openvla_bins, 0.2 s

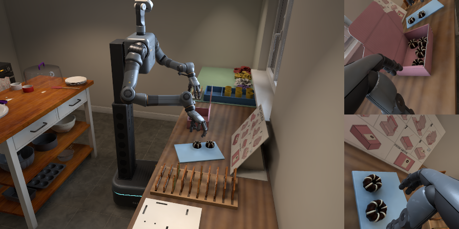R 154 108 1564, -9 95 30, 77 26 -59, 74, tips 17 1 124, 28 92 125, 6 92 125, -13 40 66. L 166 -162 2056, -2 90 44, -49 -39 78, 96, tips 16 13 122, 29 -105 124, 6 -107 125, -13 -40 67. Base. Camera 891, 2 -90 -44

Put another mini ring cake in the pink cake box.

129 135 131 128 128 128 196 128 128 128 128 128 128 128 128 128 128 128 128 128 128 128 128 128 128 254 128 128 128 128 128 128 128 128 128 128 128 128 128 128 128
